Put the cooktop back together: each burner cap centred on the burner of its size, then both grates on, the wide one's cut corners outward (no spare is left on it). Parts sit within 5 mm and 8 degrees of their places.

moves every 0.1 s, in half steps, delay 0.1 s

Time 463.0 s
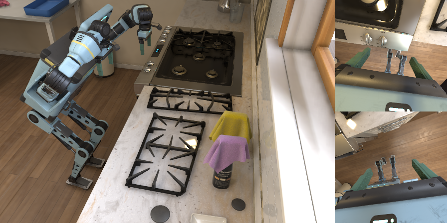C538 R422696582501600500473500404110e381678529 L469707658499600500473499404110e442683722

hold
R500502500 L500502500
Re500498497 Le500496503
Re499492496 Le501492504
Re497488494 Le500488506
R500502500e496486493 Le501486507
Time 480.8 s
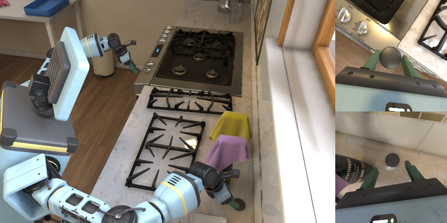C538 R562736419558579517528500404074e469694362 L452727634547588509519500402061e356692603

R538552509
R528538507
R515520505
R507508502
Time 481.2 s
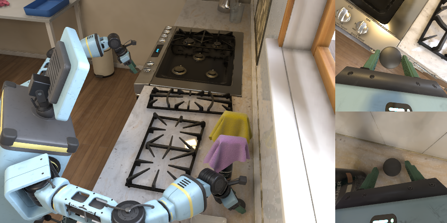C538 R570747420558580517529500404074e473698369 L452728634547588509519500402061e356692603

hold
hold
R500502500500500500490
R500504500500500500465
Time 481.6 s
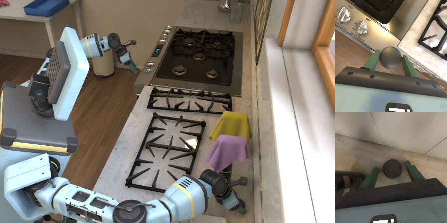C538 R571748421558580517529500404074e474699370 L452728634547588509519500402061e356692603

hold
R502504496500502500500
hold
R500504497
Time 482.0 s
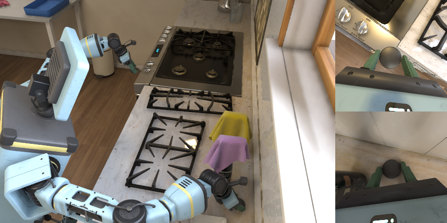C538 R571748421558579517528500404052e474699370 L452728634547588509519500402061e356692603

hold
hold
R490492495 L515498481500498500500
R481476493 L532498458500496500500
R471446491e480470469 L550498436500496500500
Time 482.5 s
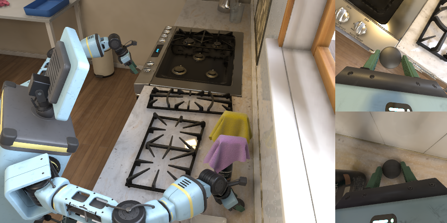C538 R569747420558580517528500404052e473699369 L454728632547588509520500402061e356692603

R461422489 L561498421500494500500
R465406491 L566500414500494500500
R474400491 L569502412500494500500
R485388495 L570498413500492500500e565478480
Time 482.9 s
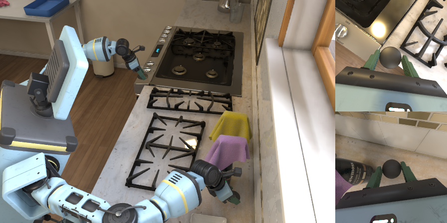C538 R562730418558579517528500404052e469692362 L468728615546588512524500403061e365689602

R492388500 L570500413500492500500
R497388500e499452520 L569498415500494497500
R501388501 L567498416499494499500
R501388501 L567500413500492500500
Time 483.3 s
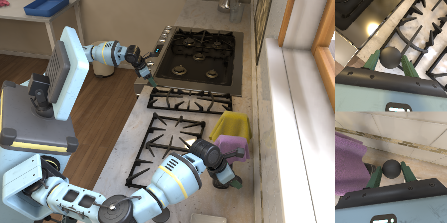C538 R561705418558580517528500404052e468684364 L483727597546588514530500405061e380685597

R498392504 L569500415500492500500e579484453
R492392515 L569498412500494500500e578482446
R485400532 L569498415501494499500e578488441
R473420557 L567500416501494499500e574494436
